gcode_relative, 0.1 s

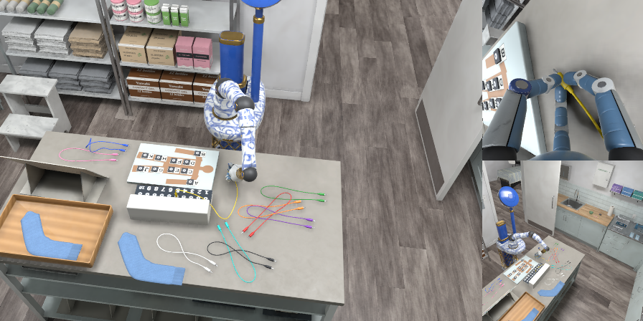R 458 91 15, -55 -44 -71, 55 45 -70, 7, tips 0 -11 145, 11 4 145, -12 4 145. Base. Camera 1864 322 1796, -64 -8 -76, -14 99 1

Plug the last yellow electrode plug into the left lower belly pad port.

G91 G1 X0.0 Y0.3 Z5.2 A0.0 B0.0 C0.0 S0.0
M100 (index) -1.3 -1.2 -1.4
M100 (middle) 1.6 -1.6 -1.1
